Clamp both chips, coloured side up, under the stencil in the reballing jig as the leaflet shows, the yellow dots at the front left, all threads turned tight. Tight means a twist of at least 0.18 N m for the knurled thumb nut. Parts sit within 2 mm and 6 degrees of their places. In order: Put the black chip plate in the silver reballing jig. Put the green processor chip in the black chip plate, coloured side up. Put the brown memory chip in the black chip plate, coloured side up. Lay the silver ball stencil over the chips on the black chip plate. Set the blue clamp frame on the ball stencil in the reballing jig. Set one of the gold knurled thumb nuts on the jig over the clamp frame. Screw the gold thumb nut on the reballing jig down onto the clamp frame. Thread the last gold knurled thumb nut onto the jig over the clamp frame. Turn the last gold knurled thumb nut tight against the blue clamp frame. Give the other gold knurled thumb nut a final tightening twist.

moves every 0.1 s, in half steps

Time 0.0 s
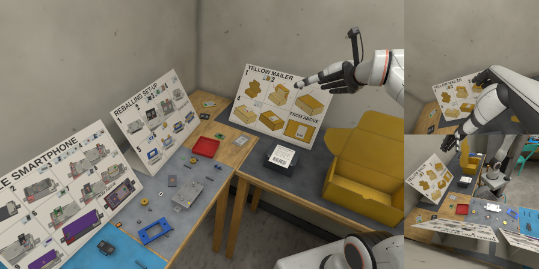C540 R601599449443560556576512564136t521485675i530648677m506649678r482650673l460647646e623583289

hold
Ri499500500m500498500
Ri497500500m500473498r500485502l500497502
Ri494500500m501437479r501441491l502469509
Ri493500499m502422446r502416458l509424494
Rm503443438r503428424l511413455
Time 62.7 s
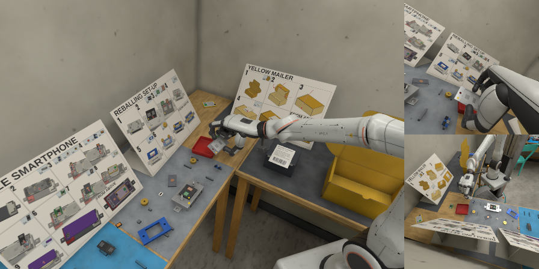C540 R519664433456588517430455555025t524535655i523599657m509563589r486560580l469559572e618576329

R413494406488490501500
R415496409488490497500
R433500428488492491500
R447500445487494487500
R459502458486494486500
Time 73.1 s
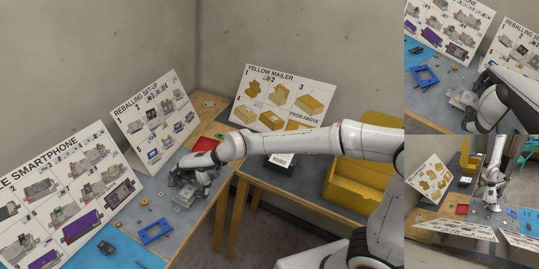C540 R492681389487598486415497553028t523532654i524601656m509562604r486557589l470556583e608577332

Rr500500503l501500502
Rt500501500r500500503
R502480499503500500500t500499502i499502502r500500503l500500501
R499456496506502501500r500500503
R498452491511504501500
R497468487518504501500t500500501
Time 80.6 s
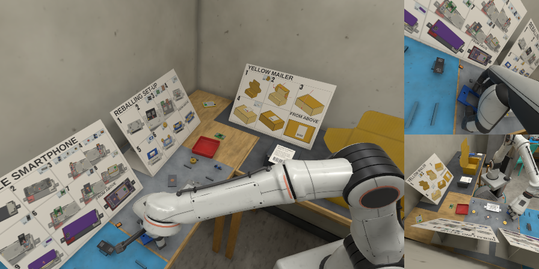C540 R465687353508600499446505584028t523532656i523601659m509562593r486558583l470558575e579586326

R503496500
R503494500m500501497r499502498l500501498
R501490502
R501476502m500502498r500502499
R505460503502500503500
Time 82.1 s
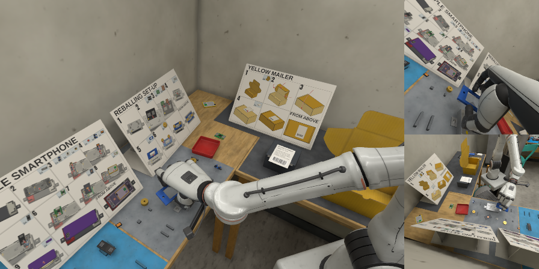C540 R478667377474589537433455559027t524534656i523601659m509564589r486560580l469559573e613576326

R534496565495486481500
R519496541489492486500t499507498i501491496r499501499
R514496527487496487500
R510496520489496489500
R508498519487496490500
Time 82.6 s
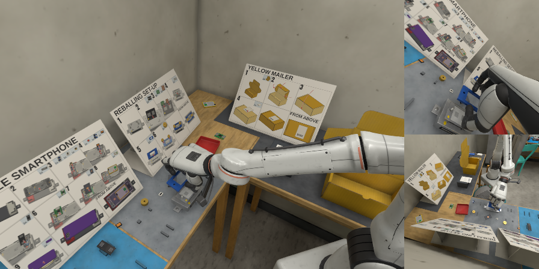C540 R485667391484594529421470554027t523534656i523601658m509564589r485561580l469559573e614576327

R506498518485496491500
R506498518485496491500
R509498518484496490500
R508502519481496489500
R508504519481496492500
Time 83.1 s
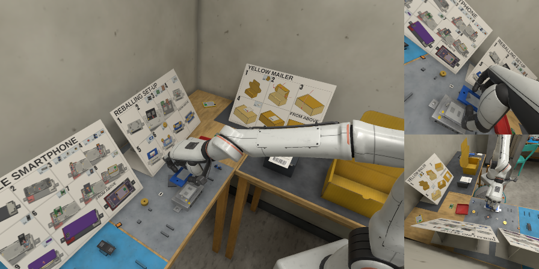C540 R487667396494599513417488554027t523534656i523601658m509564589r485561580l469559573e610577330

R508506517481496492500
R507508512485496494500
R503504508
R502500503497500500500
hold
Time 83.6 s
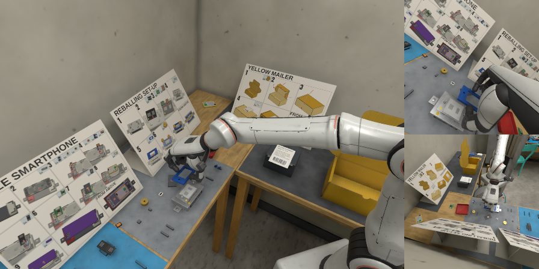C540 R488669398498600502415497553027t523534656i523601658m509564589r485561580l469559573e606578333

hold
hold
hold
R503498498
hold
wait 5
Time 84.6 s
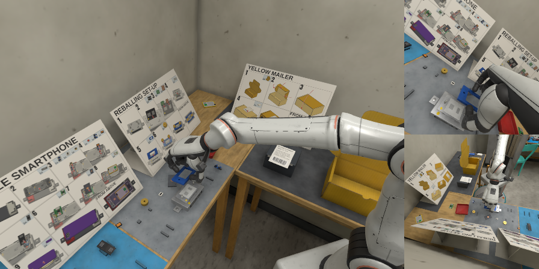C540 R488669398498600501415498553027t523534656i523601658m509564589r485561580l469559573e606578333

R510508477505498509500
R517518454510498515500
R519520447512498519500
R517518456511498517500
R512512473
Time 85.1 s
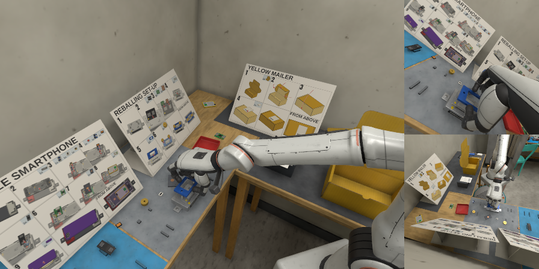C540 R491673389486599509415483551027t523534656i523601658m509564589r485561580l469559573e615576327

R506504488500500503500
hold
hold
hold
hold
hold
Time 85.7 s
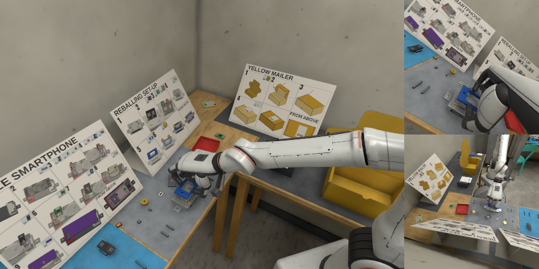C540 R491674388485598509416482551027t523534656i523601658m509564589r485561580l469559573e616576326

R501498502
R501500502
R501502502
R503504500
R503504500501500502500
R503504500
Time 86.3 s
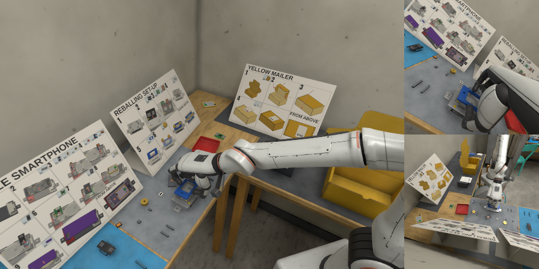C540 R491675388484598509416482551027t523534656i523601658m509564589r485561580l469559573e616576327

R502504499
R502504499
R503504500
hold
hold
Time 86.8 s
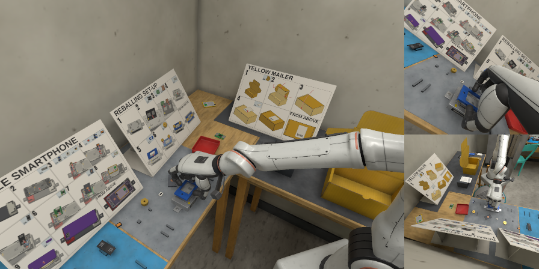C540 R491676388484598510416481551027t523534655i523601658m509564589r485561580l469559573e615576327

R502504499
R502510499
R502512499
R503508500
hold
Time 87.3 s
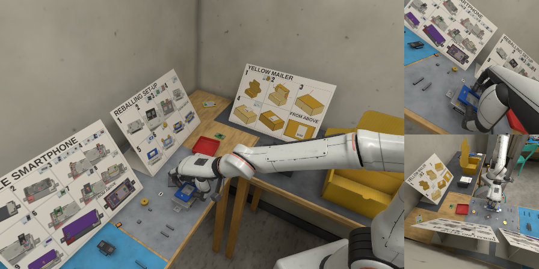C540 R491679388484598510416481551027t523534655i523601658m509564589r485561580l469559573e615576327

hold
R503504500
R503506500
R503506500
hold
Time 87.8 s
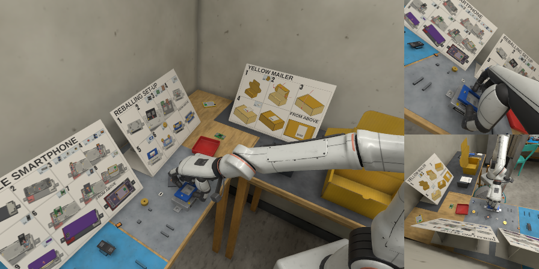C540 R491679388484598510416481551027t523534655i523601658m509564589r485561580l469559573e614576327

R503506500
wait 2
Rt500504500i501494499
Rt500501500i500499500
Rt500499500i500501501l500500501
Rt500498500i500501503l500500501
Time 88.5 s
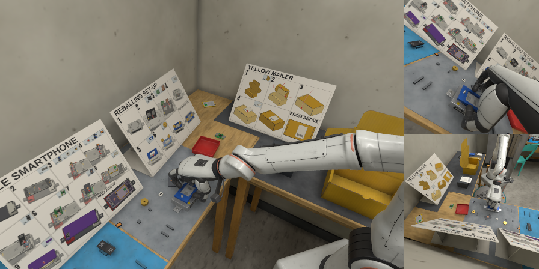C540 R491680388484598510416481551028t523533655i523601658m509564589r485561580l469559573e614576328

Rt499498500i499502505l501500500
Rt498498502i499501505l501500500
Rt498498503i499503507
Ri499503506
Rt499499502i499502505
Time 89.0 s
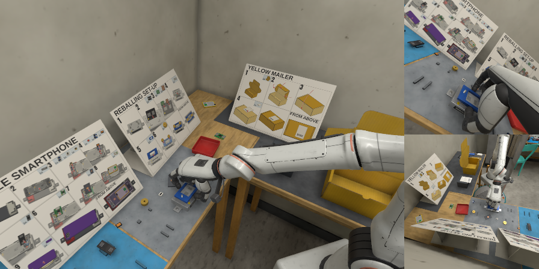C540 R491680388484598509416482551034t521530658i521607668m509564589r485561580l469559573e614576328

Rt500497505i500500499m500499505r500498503l501498503
Ri500498496m500498510r501496505l500499504
R502500499t500498503r501496505l500499504
Rt500496503r500498504l500500503
Rt501495503i500500499l501500502
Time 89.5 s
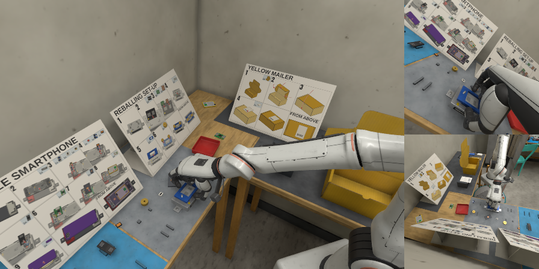C540 R491679388484598510416482551032t520531662i521605665m509562598r486557586l469558578e614576327

Rt502494503r500501502
Rt503494503r500501502l501499501
R503500500t503493503
R503486500
R503470500t502493502l501499501
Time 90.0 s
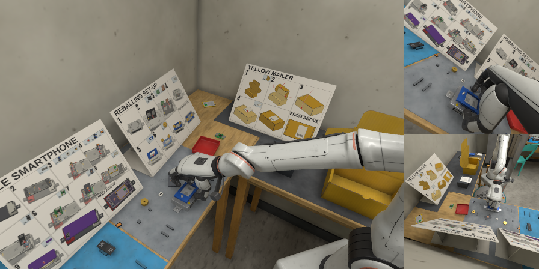C540 R491677388485598509416482551038t522525665i522605664m509562598r486557588l469557579e615576327

R503456500t500498500m500500501r500500501
R503460500t499502498m500500504r500500503l500500502
R503480500t499504498m500500505l500500502
Rm500500505r500500503l500500502
Rr500500503l500500502
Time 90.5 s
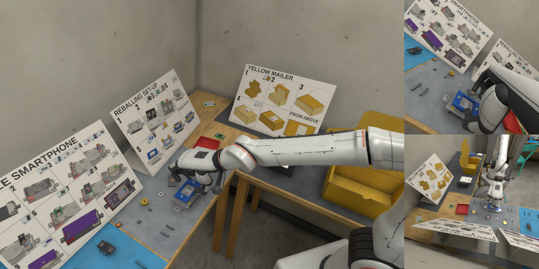C540 R491671388484598510416482551035t522527663i522605664m509562604r486557591l469556582e617576326

Rm500500502r500500503l500500502
Rt500499501i500502502
Rt501493506i501511508m499501514
R502498499t502478513i503526514m498512542
Rt495467512i508535511m498550566l501499501
Rt496470506i510529504m501581556
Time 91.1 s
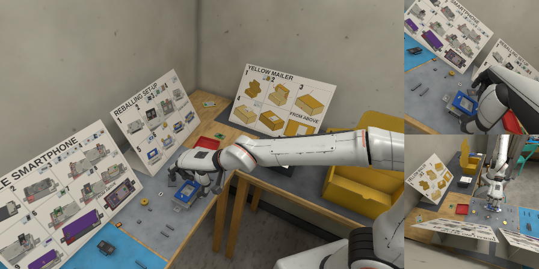C540 R491671388484598510416481551061t523513673i523625677m507566634r486557594l469556584e617576326

Rt501480500i506511500m501573529
Rt503490498i505506498m502541505
Rt502494499m501514500
Rm501505500
Ri501504499
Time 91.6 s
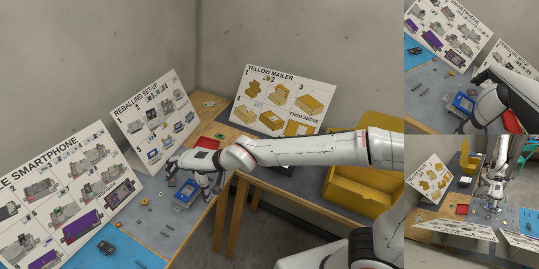C540 R491671388484598510416481551136t521484675i533644678m509648678r486557594l470555585e618576326

hold
R508492504497502502500t500505502i500498500m500495500
R524480511492508506500t500510502i500489501m500489500
R540470522489514511500t500511501i500488500m500488500
R554470534486518518500t500512500i500490499m500488500
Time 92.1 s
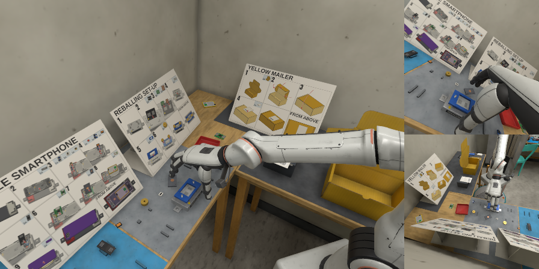C540 R495667390480598506420480556125t521492677i533636679m509639678r486557594l470555585e622576323

R553478545489518519500i500491499m500488500
R543488555494512512500i500488500m500488500
R523498568499504506500t500503498i500487500m500488500
R506506585t500508500i500487500m500488500
R490512597502496493500t500513500i500488500m500488500
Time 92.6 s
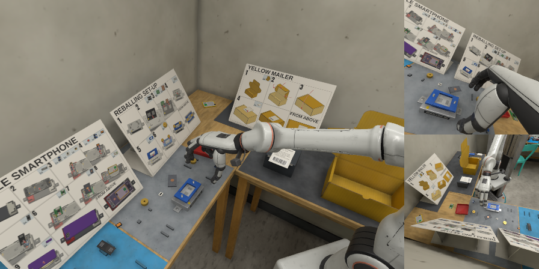C540 R503664404470595503427475564098t521502676i533621678m509623678r486557594l470555585e621576323

R478518604505488481500t500512500i500488500m500488500
R471524596503482472500t500511500i500488500m500488500
R471528586501480469500t500511500i500488500m500488500
R478530569501484472500t500511500i500489500m500488500
R485530545501488479500t500511500i500496500m500495500
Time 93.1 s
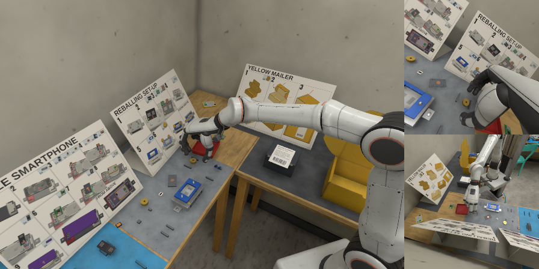C540 R497672431494600500415495552058t521522677i533600678m509602678r486557594l470555585e600581346

R491524527500492487500t500511500i500496500m500495500
R497510510t500511500m500497500
Rt500500499i500498500m500498500
Rt500504499i500496499m500495499r500500498l500500498
Rt500503500i501500500m500499500r499500500l501500500
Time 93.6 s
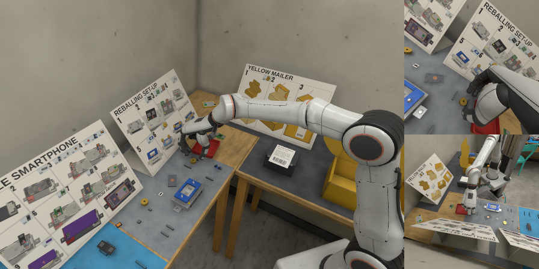C540 R496676435500600499413500549043t521532676i533596678m509597678r486557594l470555584e596583351

Ri500499500m500498499r500500499
Rt500508499i500497500m500497499r500501497l500501498
Rt500501500i500501500m500501500r500500501l500500501
Rl500500501
hold
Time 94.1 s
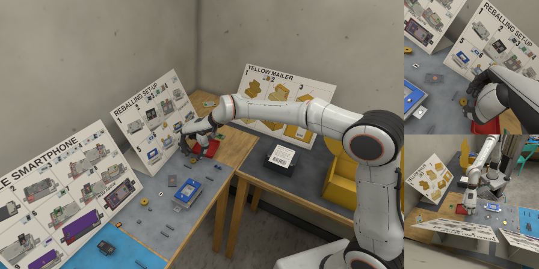C540 R496676435500600500413500549036t522538676i534595678m509595677r486557593l470556584e596583350

hold
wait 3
R499518493
R499536486502498499500
R500538487
R502524496
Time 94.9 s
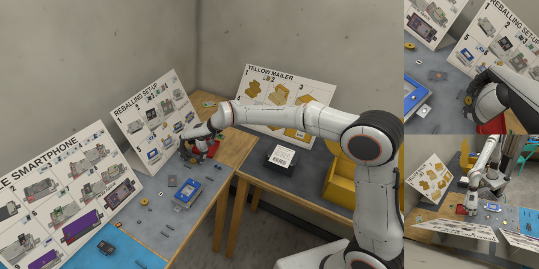C540 R496682433501600500412500548038t522537676i534596678m509596678r486557594l470556585e595584351

R503512500
hold
R504504499
Ri500500501
hold
R504502499t499500501
R505500496i500501500
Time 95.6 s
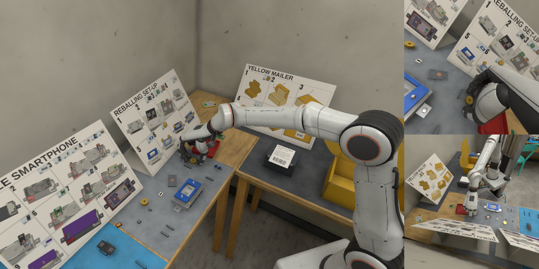C540 R496683433500600500412500548037t522537677i534595678m509596678r486557594l470556585e595584351

hold
R503500498
Rt500499500
hold
Rt500504500i500497500m500498501
Rt500506500i500495500m500496500
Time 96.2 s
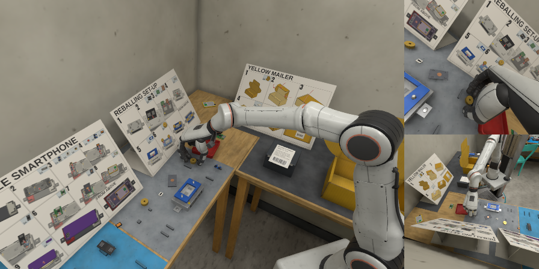C540 R496683433500600500412500548036t521538677i534595678m509595678r486557594l470556585e595584351

Ri500495500m500495500
R503500500t500507500i500495500m500494500
Rt500506499i500495500m500495500
Rt500506499i500495500m500495500
Rt500506500i500494500m500494500
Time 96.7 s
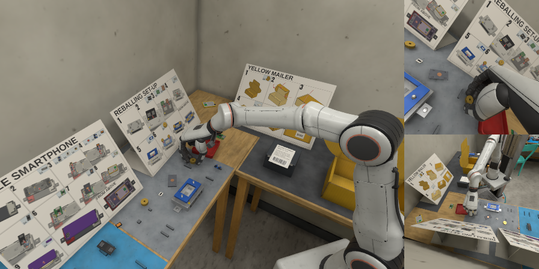C540 R496683433500600500412500548020t521546677i534587678m509588678r486557594l470556585e595584351

Rt500504500i500494500
Rt500501500i500499500m500499500
Rt501506498i499497499m500497498r500500498l500500499
Rt502512496i498495498m499495497r500500496l501500496
Rt502516495i498493497m499493496r500500496
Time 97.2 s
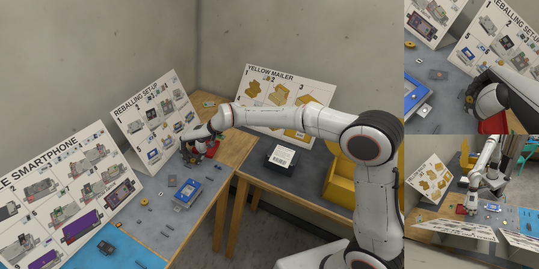C540 R496683433500600500412500548017t521548677i534586678m509586678r486557591l470556582e595584351

Rm499493497r500500496l501501496
Ri499491497m500492497r500500496l501501496
Rr500501496
Rr500501496l501501497
Rt501515496r500501496l500501497
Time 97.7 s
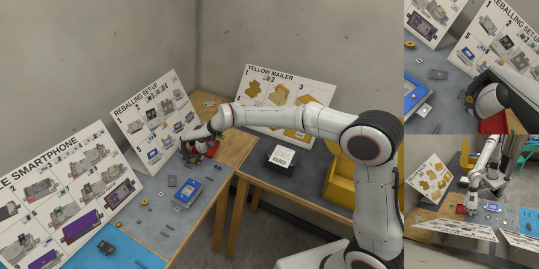C540 R496683433500600500412500548016t521548676i534585678m509586678r486558585l470557577e595584351

R504498499
R503486498r500501496l500501497
R503472498501500502500
R505456483505498506500
R513448464510494510500t502511497i499494499m499494498r499502498l500501498
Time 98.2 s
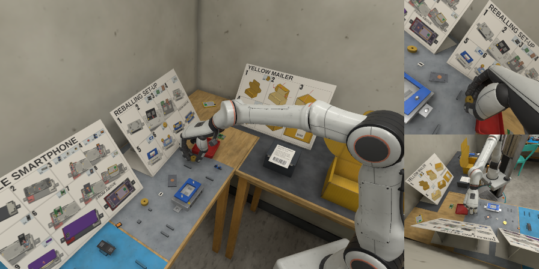C540 R496677431497600503412496547016t521548677i534585678m509586678r486558581l470558574e597582348

R518446442520492515500
R520452426526490520500
R522460409527490522500i498493498m500494498r500502499
R522466399525490519500t501513496
R513472390514490512500t501515495i498492497m500493497
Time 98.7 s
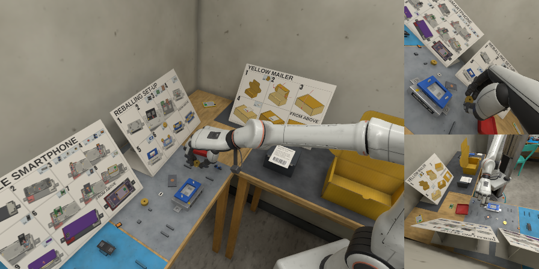C540 R500666412480595524411472536016t521548677i534585679m509585678r486561579l469559572e618576326

R500480393500488503500
R476490415488484494500
R455500436482482486500
R441510455474484477500
R442514469472488471500
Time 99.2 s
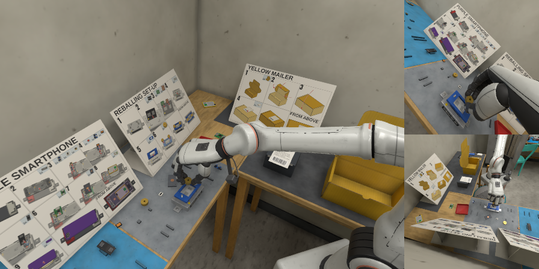C540 R493664389485598513405482526016t521548676i534585678m509585678r486561579l469559572e619576325

R455516479476492473500
R472514487484498480500
R488506491491500489500t502513497i499493498m500494498
Rt502514496i499492497m500493497
Rt501511497i499494498m500495498
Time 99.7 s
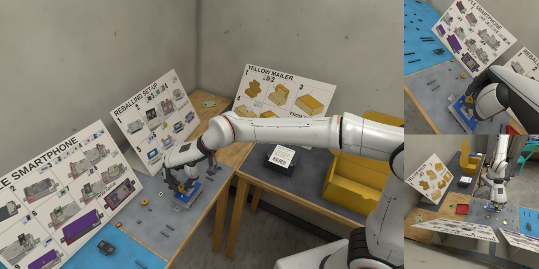C540 R486668385501600500403501524016t521548676i534585678m509585678r486561579l469559572e606577332

hold
hold
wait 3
R503508485501500502500
R506516472502500503500
R505512478t502512497
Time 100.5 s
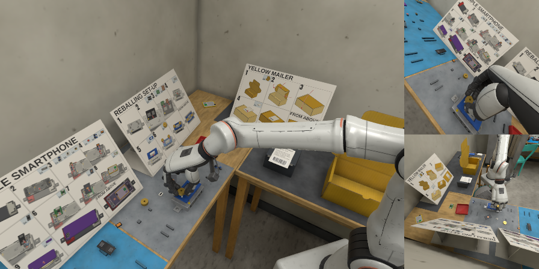C540 R487670382499600501403499524016t521547676i534585678m509585678r486561579l469559572e608577331

R504506492t502511497
R503504500t502512497
R501506502t502511497
R501506502
R503504500498502501500
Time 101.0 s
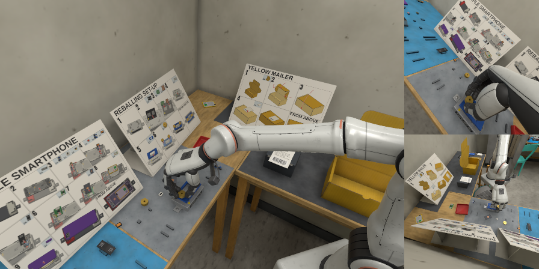C540 R487672381499600501403499524016t521547677i534585678m509585678r486561579l469559572e608577331

R501502502500508500500t501513496
R500502500500516500500t501514496i498493498m500495498
R502502499500528500500t501513497i498494499m500496499
R503502500500536500500t502515496i499494498m500495498
R501502502502540499500t502517495i499492498m500494498
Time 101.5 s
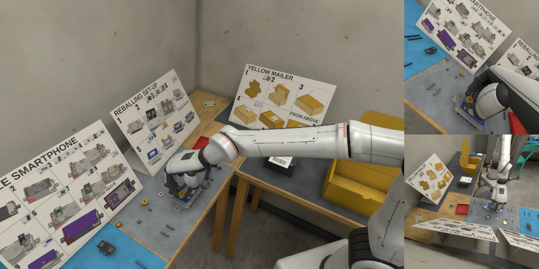C540 R487672381499600500411499546016t521547677i534584678m509585678r486561579l469559572e609577330

R500504500502544499500
R500502500502542499500t502516495
R503502500502532499500
R501502502502520499500
hold
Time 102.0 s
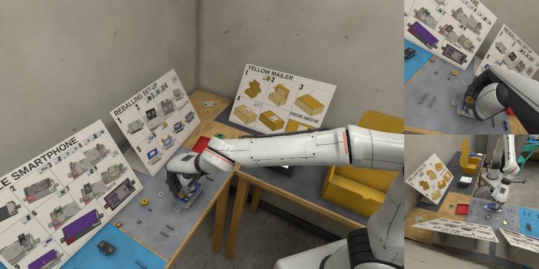C540 R487672381499600501428499569016t520547677i534583678m509585678r486561579l469559572e608577329

hold
Rt503515496i498494498m499495498
Rt501507498i499497499m500498499
Rt500499500i500501500m500501500
Rt500499500
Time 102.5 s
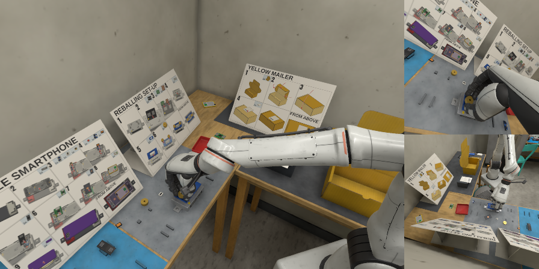C540 R487672381500600501428499569018t520545677i534584678m509585678r486561579l469559572e608577329

Rt500499500i500502500m500502500
Rt500498500i500502500m500503500
R503500500t500497500i500504500m500504500
Rt501496500i500505500m500504500r500498506l501498505
Rt501499500r500498505l500498505
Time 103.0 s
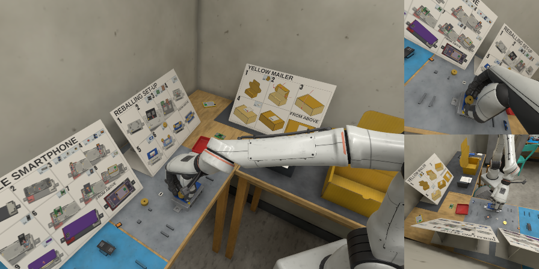C540 R487672381500600501428499569027t520541677i534589678m509590678r486560582l469558574e607577329

Rr500497509l501497509
Rr500500506l500499505
R482496496r499501505l500500504
R456494489r500500503l500500502
R461498477t501501500r500500503l501500502
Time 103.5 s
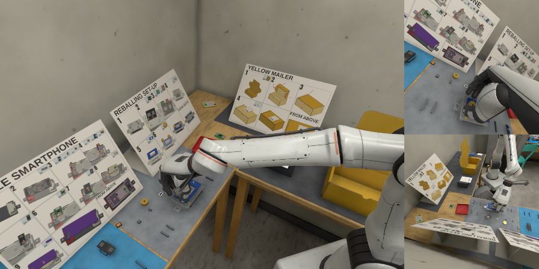C540 R481672380500600501428499569029t521540677i534591678m509591678r486559591l469556582e604578330

R488498469498500501500t501503499r500499502l501500502
R519496472r500499502l501500502
R535496483
R541500503r500499501l501499501
R541500523r500499501
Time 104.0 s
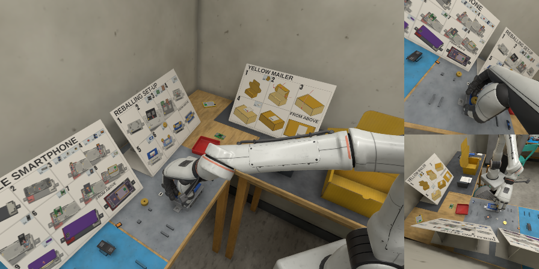C540 R486671376499600501428499569031t521543676i534591678m510599680r486558593l470556584e608577328

R544502537m499494499
R544502539m498489497
R529502541i498496499m499490497
R512502541i497490498m499497499
R489500531i498491498m500501501
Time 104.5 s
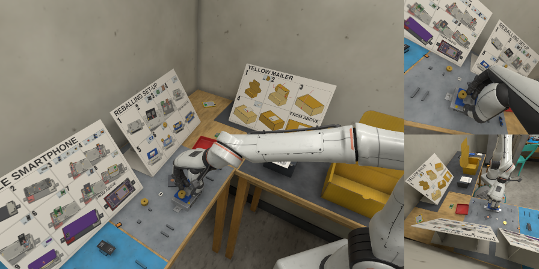C540 R492672387499600500428499569025t521543676i533590678m508588677r486557594l470555585e611577328

R471500518i500498500
R463500496i500501500
R463498476
R464496464m500501500
R461496457t508503500
